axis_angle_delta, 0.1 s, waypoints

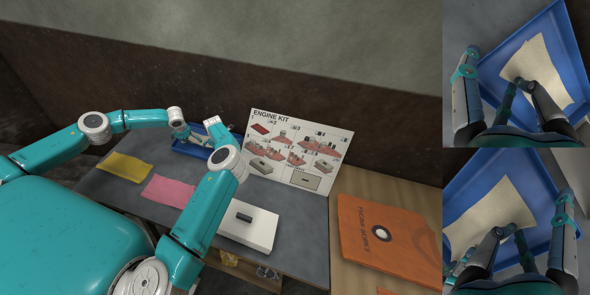R 670 -143 57, 35 2 -94, -91 -23 -35, 0, tips 0 -8 126, 84 0 118, 0 4 127, -75 0 122. L 657 33 56, 36 5 -93, 91 22 36, 0, tips 0 5 125, 75 0 122, 0 -6 128, -76 0 122. Base. Camera 31 -405 782, 64 25 -72, 39 -92 3

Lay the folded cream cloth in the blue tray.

right position: -0.5 0.0 -0.3; rotation: 0.05 1.00 0.02 1.7; thumb: 0.0 1.9 -1.0; index: 0.1 0.0 -0.1; middle: 0.0 -2.4 -1.3; ring: 0.0 0.0 0.0
left position: -0.5 0.0 -0.2; rotation: 0.44 0.90 0.06 1.7; thumb: 0.0 -1.6 -0.9; index: 0.0 0.0 0.0; middle: 0.0 2.6 -1.4; ring: -0.1 0.0 0.0
base: -0.1 0.0 0.0
